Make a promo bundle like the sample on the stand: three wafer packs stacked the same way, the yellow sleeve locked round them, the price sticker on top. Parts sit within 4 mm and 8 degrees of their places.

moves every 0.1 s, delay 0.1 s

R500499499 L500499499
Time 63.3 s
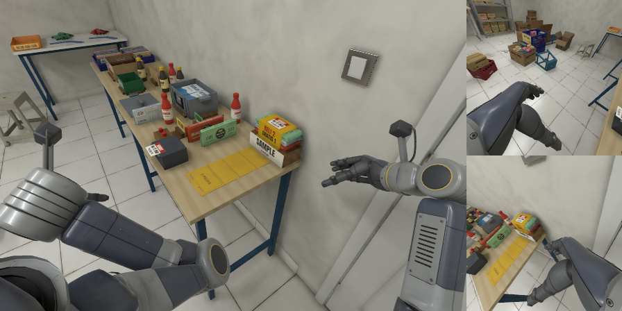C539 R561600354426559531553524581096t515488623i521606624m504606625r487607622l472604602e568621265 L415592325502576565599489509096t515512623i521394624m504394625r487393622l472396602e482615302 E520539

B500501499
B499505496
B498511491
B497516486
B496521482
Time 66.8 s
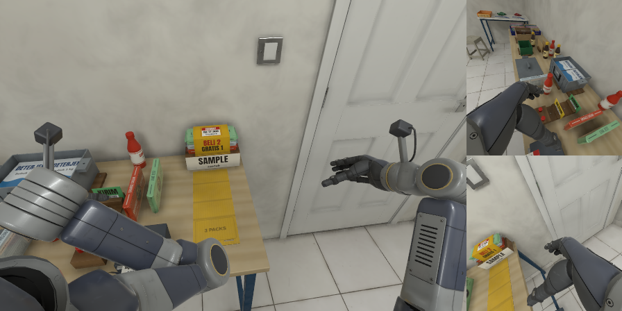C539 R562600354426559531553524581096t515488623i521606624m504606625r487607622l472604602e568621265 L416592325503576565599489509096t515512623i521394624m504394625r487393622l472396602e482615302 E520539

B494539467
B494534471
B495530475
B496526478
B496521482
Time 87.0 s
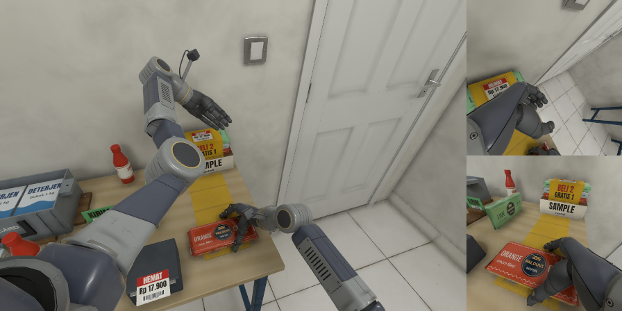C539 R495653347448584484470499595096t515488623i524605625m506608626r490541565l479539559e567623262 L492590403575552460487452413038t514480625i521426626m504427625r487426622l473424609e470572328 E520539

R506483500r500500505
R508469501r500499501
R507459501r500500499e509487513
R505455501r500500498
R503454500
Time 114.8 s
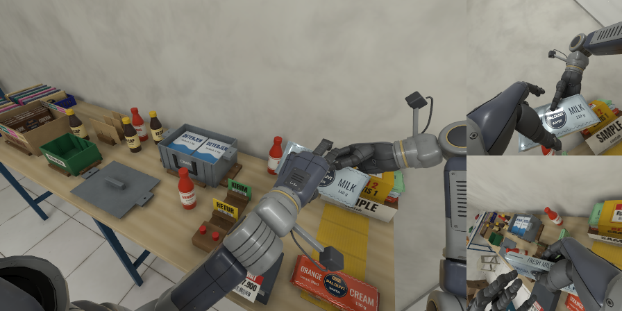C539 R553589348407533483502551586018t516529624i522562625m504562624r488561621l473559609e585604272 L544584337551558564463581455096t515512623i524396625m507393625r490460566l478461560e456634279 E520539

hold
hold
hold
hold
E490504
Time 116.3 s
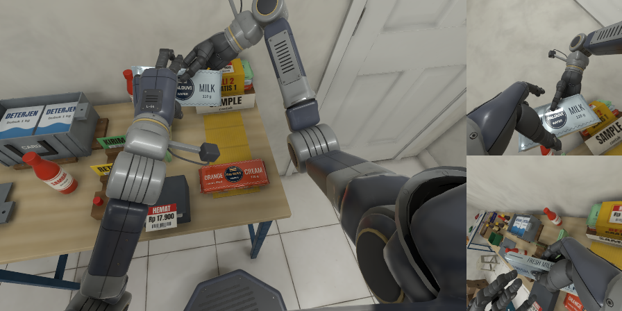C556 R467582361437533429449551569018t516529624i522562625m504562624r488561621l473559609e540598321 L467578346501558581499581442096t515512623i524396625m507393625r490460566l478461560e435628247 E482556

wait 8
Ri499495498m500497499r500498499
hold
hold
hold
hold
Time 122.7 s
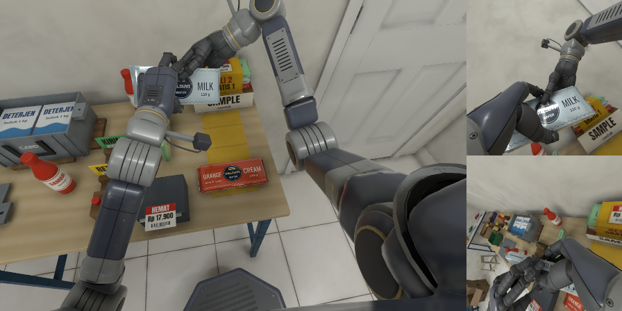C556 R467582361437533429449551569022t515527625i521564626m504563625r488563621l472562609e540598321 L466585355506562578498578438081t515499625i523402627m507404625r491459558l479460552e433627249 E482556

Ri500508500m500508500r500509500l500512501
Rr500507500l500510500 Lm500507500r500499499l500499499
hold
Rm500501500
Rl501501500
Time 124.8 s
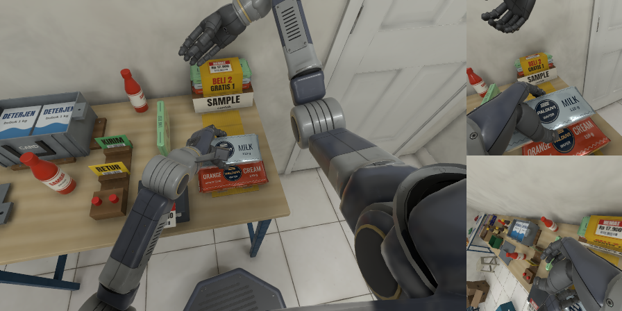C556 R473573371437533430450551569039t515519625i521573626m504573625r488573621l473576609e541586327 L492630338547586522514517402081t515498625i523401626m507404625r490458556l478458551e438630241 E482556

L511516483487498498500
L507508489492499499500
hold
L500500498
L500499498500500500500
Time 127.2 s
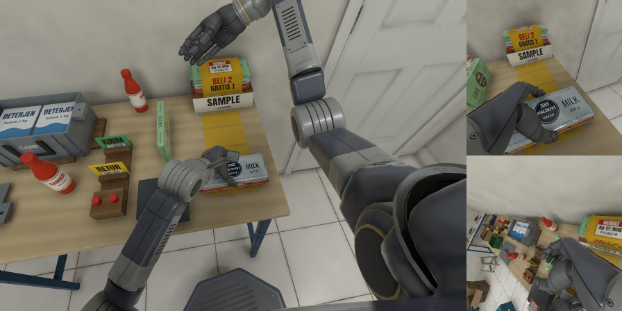C556 R473573371437533430450551569039t515519625i521573626m504573625r488573621l473576609e541586327 L496641332549587506517497401082t515500624i523403627m507404626r490457556l478458551e439630242 E482556

R500499498 Lt500501500i500499500m500499500
Lt500502500i500497499m500497500
Lt500502500m500496500
Lt500503500m500495500
Lt500510499i500495499m500492500r500502504l500502503
Li500492498r500501503l501503505
Li500492498r500502506l500501503
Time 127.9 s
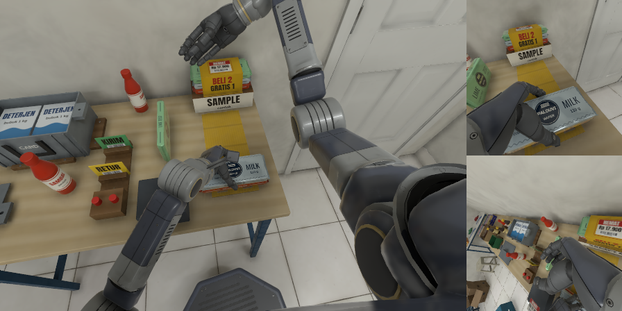C556 R473573371437533430450551569039t515519625i521573626m504573625r488573621l473576609e541586327 L496641332549587506517497401096t515511623i523397625m507395626r490459558l478460554e439630242 E482556

Li500497499r500501504l501501505
hold
Lr500500502l501501504
Lr500500502
Lr500500502l500500501
Lr500500502
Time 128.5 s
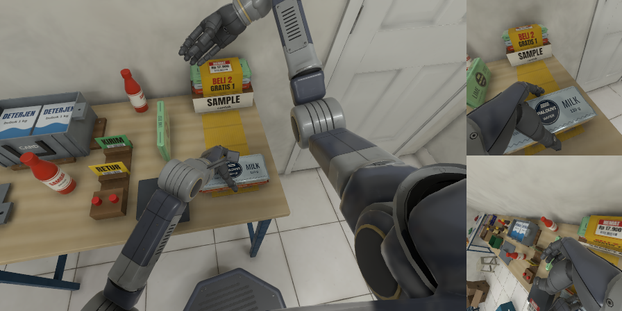C556 R473573371437533430450551569039t515519625i521573626m504573625r488573621l473576609e541586327 L496641332549587506517497401096t515512623i523394624m507394626r490460565l479461560e439630242 E482556

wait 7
L499498499
L497488499
L494477498
L492467498e493495518
L493462498
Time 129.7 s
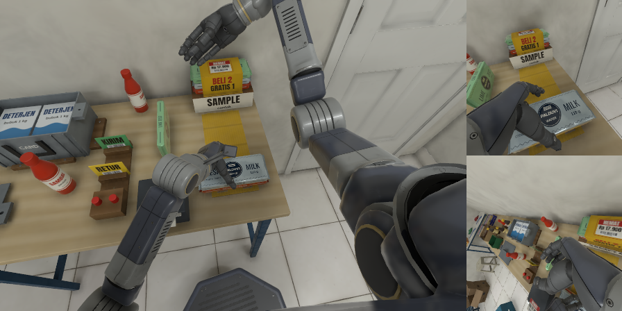C556 R473573371437533430450551569039t515519625i521573626m504573625r488573621l473576609e541586327 L495635332549587506517497401096t515512623i523394624m507394626r490460566l479461560e438629243 E482556

L496466499
L499475499
L500486499
hold
hold
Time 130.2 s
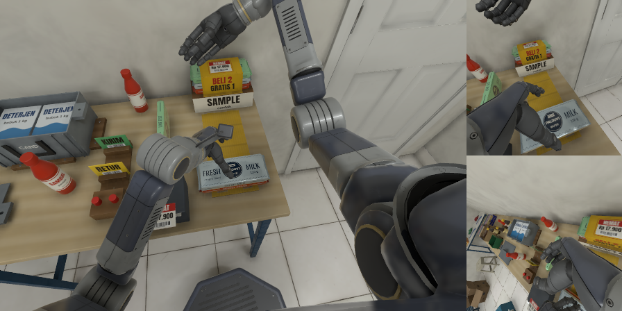C556 R473573371437533430450551569039t515519625i521573626m504573625r488573621l473576609e541586327 L493621332549587506517497401096t515512623i523394624m507394626r490460566l479461560e436626253 E482556

hold
hold
hold
L499500499
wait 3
B498497495
B493489481
B486481465
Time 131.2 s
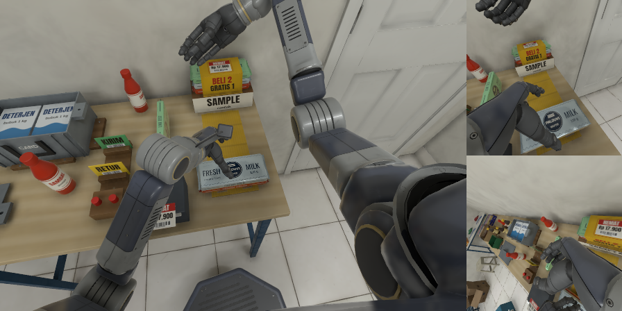C556 R473573371437534430450552569039t515519625i521573626m504573625r488573621l473576609e544586326 L494622332549587505517497401096t515512623i523394624m507394626r490460566l479461560e439626253 E482556

B482477458
B484480463
B491488479
hold
hold
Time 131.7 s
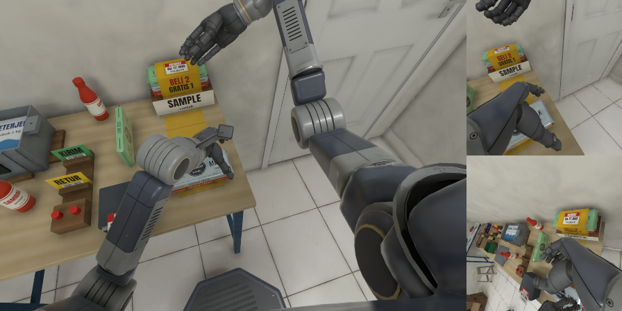C556 R472573371437533430449551570039t515519625i521573626m504573625r488573621l473576609e537586328 L492621332548588506517497401096t515512623i523394624m507394626r490460566l479461560e433626254 E482556

hold
hold
R508498497501500501500
R505498497
hold
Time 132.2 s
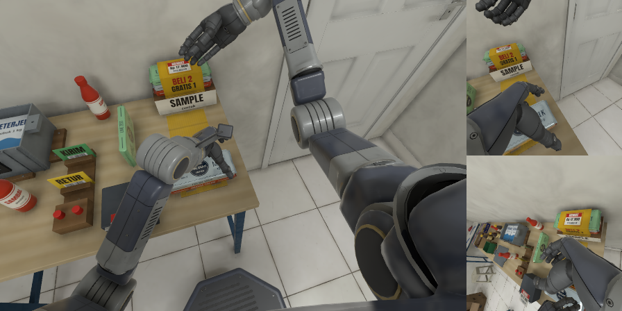C556 R473573371437534430449551570039t515519625i521573626m504573625r488573621l473576609e541587327 L493621332549587506517497401096t515512623i523394624m507394626r490460566l479461560e436626253 E482556

hold
hold
hold
Lr500500501
Li499500500m499500500r500501508l500500502
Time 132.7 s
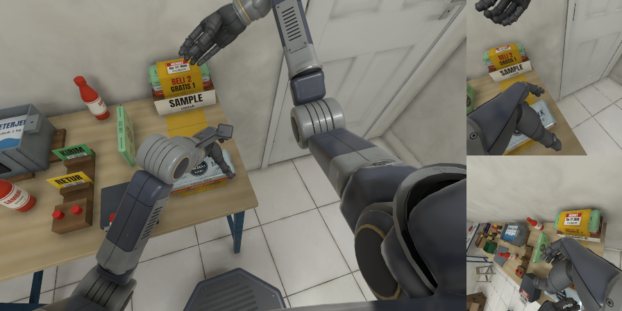C556 R473573371437534430449551570039t515519625i521573626m504573625r488573621l473576609e541586327 L493622332549587506517497401096t515512623i523394624m507394626r490460566l479461560e436626253 E482556

Li498500500m498500500r499498529l502503517
Lr496466552l498485542
Lm498500500r496439545l493450544
Lr499444522l492438523
Lr501471503l494456500
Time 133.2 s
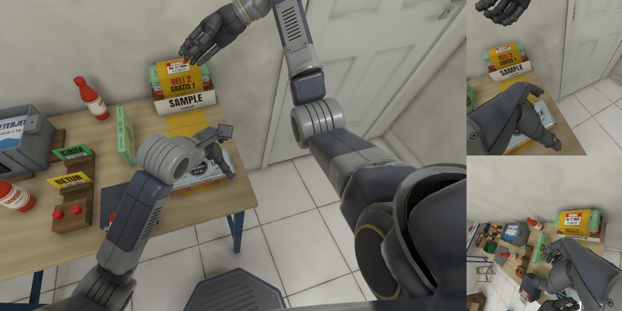C556 R473573371437534430449551570039t515519625i521573626m504573625r488573621l473576609e541586327 L493622332549587506517497401096t515512623i521394624m504394626r486416623l474429610e436626253 E482556

Lr501486498l500482494
Ll501492496
Rt500499500i500503500m500501500 Ll500493496
Rt500491501i501512501m500507501r500493497l500497500
Rt500479501i502521501m501519502r501474482l503482494
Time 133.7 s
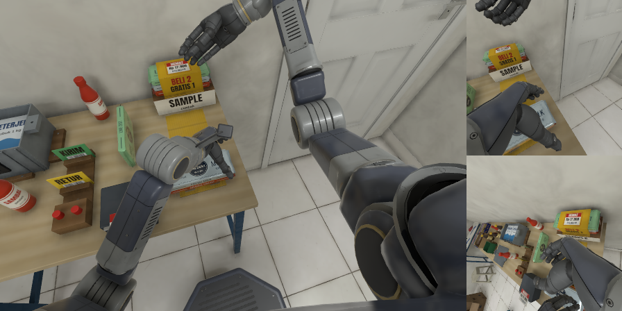C556 R473573371437534430449551570041t515519625i521576626m504574625r488573621l473576609e541586327 L493622332549587506517497401096t515512623i521394624m504394626r488394622l472397603e436626253 E482556

Rt500473499i502522500m502527501r502467462l506466478
Rt500478497i502519497m502524499r503478456l505468458
Rm501514498r501493469l503485460
Rl500497479
Rl500500495
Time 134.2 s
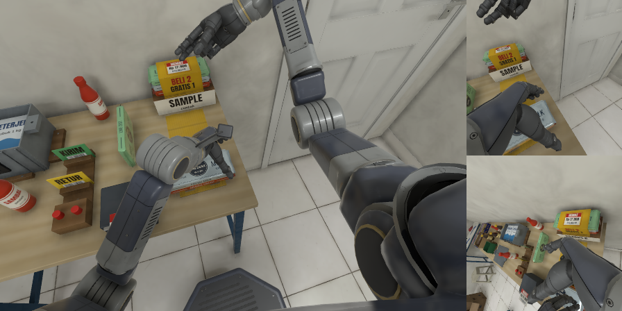C556 R473573371437534430449551570096t515488623i524602626m506605626r490539571l479538564e541586327 L493622332549587506517497401096t515512623i521394624m504394626r488393622l472398603e436626253 E482556

Rr500500498l500500498
Rr500500498l501500498
Rr500500498 Lt500497501i500501500l500501500
R500500498502500500500l500500498 L495497501500497500500t500486501i500509501m500509499r500509500l500508504
R499501498504499500500r500501499 L487493506500492500500t500484501i500513501m500512500r500512500l500511505
R498503498506498501500r500501499 L478488511501486499500t500488500i500513500m500512500r500511500l500512504
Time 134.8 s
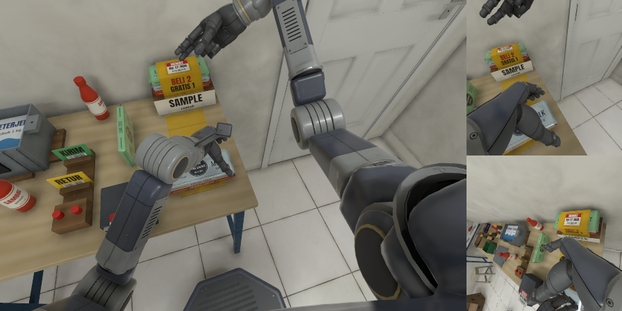C556 R473574371438536430449549571096t515488623i524602626m506606625r490539567l479538560e541587327 L491620333549587508522497403082t515500625i521404625m504402625r488402622l472406607e436626254 E482556

R497505498509498501500r500501499l500501500 L469485516501481499500t500489500i500512500m500512500r500511500l500512502
R496506497511497501500 L462485518501477499500t500487500i500512500m500512500r500511500l500511500
R497505497512497501500 L459487518502474499500t500487500i500513500m500512500r500511500
R497506497512497501500 L458489516503473499500t500490500i500511500m500512500r500512500l500501499
R497506497511497501500 L457491514503473499500t500498500i500505500m500505500r500510500l500503500
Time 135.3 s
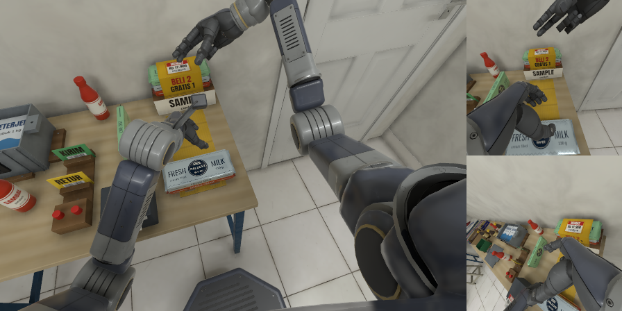C556 R471577370440548435444533576096t515488623i524602626m506606625r490540566l478539560e541591325 L471613344542585531561498421045t515482624i521424625m504421625r488419622l473421609e436624258 E482556

R497506497511497501500 L457495513504473499500t500498500i500503500m500505500r500505500
R497505497511497501500 L458498512505473499500m500501500r500503500
R497505497511497501500 L458500510505473499500t500494499i500504499m500502499
R497506497511497501500 L458502508505474499500t500499500i500501500m500501500
R497506497510497500500 L459504507506474499500t500495499i500503500m500503500
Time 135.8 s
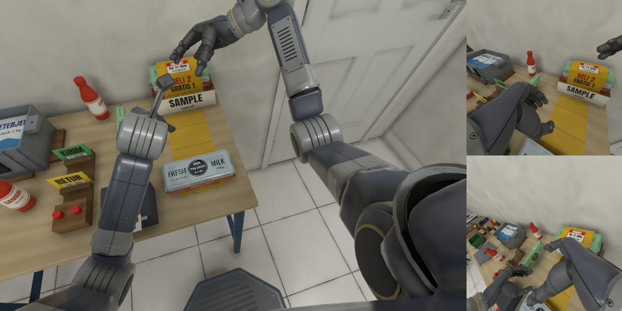C556 R470581370443558442440518578096t515488623i524602626m506606625r490540566l478539560e542594323 L449612351525581553590501456037t515478624i521428625m504425625r488426622l473424609e436624258 E482556

R497505497510498500500 L459507506506473499500t500501500i500499500m500501500e497499501
R497505497510498501500 L459509504507473499500
R497505497510497501500 L459511503507474499500i500498500
R498505497509497501500 L462512502506475499500
R498504498508498501500 L466511502506478499500
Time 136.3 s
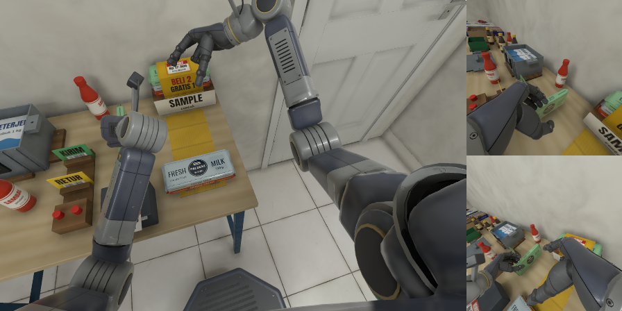C556 R468585369445568452435501576096t515488623i524602626m506606625r490540566l478539560e542599320 L423617354493573568600501509037t515479624i521427625m504426625r488426622l473424609e435623259 E482556

R499503498506499501500 L474510501505482499500
R499502498505499500500 L481508500504487500500
R499501498503499500500 L489504499502493500500
L495501499501497500500
R500499498
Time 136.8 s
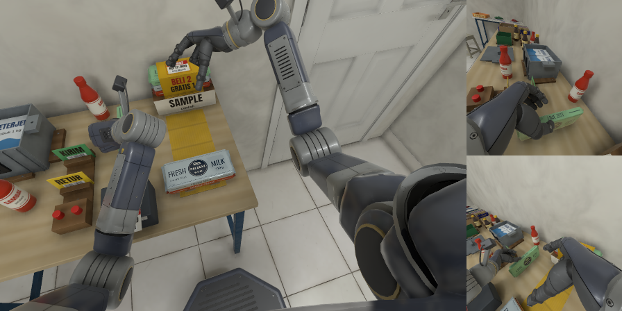C556 R468586369445571456434495575096t515488623i524602626m506606625r490540566l478539560e543600319 L414621355480569569596499529037t515479624i521427625m504426625r488426622l473424609e435623260 E482556

hold
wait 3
L501498498
hold
hold
hold
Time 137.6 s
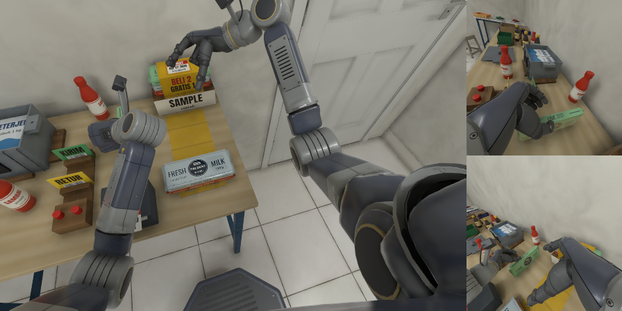C556 R468586369445571456434495575096t515488623i524602626m506606625r490540566l478539560e543601319 L414621355480569569596499529037t515479624i521427625m504426625r488426622l473424609e436623260 E482556

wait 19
L498509504
L497518510
L496524513
L495526514
L496524513
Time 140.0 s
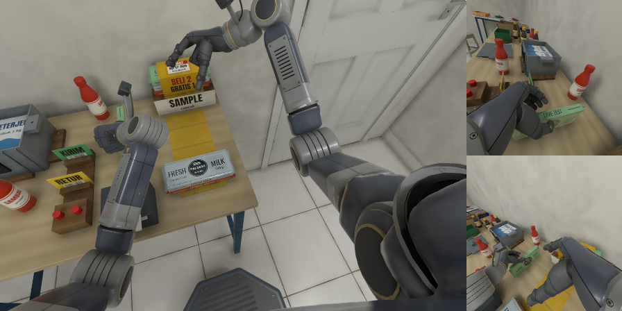C556 R468586369445571456434495575096t515488623i524602626m506606625r490540566l478539560e543601319 L412631361479569569596499529037t515479624i521427625m504426625r488426622l473424609e436622261 E482556

L497518509
L498509504
hold
hold
hold
L500501499
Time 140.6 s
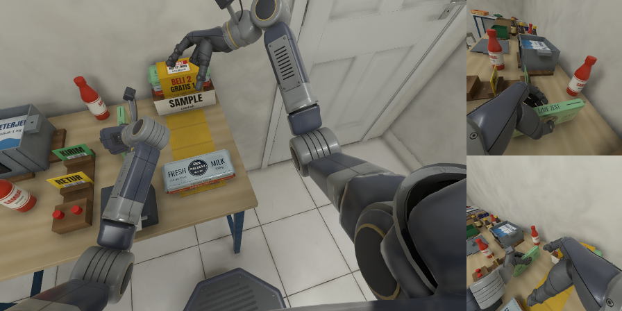C556 R468586369445571456434495575096t515488623i524602626m506606625r490540566l478539560e542601319 L411635364480570569596499529037t515479624i521427625m504426625r488426622l473424609e436622262 E482556

hold
Lt500496500i500504500m500504500r500506500l500504500
hold
Li500504500m500504500r500506500l500504500
Lt500497500i500504500m500504500r500506500l500505500
Lt500497500i500504500m500504500r500506500l500505500
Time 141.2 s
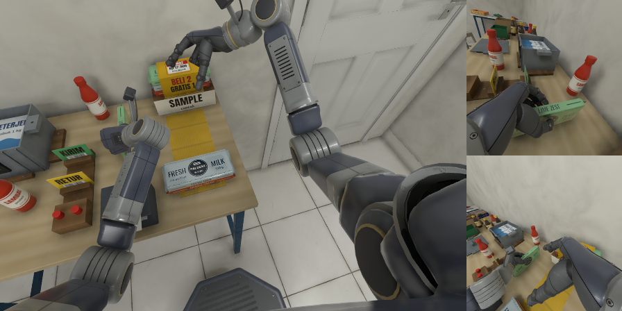C556 R468586369445571456434495575096t515488623i524602626m506606625r490540566l478539560e542601319 L411635364480570569596499529028t515475624i521432625m504432625r488434622l472430609e436622262 E482556

Lt500497500i500504500m500504500r500506500l500505500
Lt500497500i500504500m500504500r500506500l500505500
Lt500501500i500504500m500504500r500501499l500505500
Li500504500m500504500l500506500
Li500504500m500504500l500506500
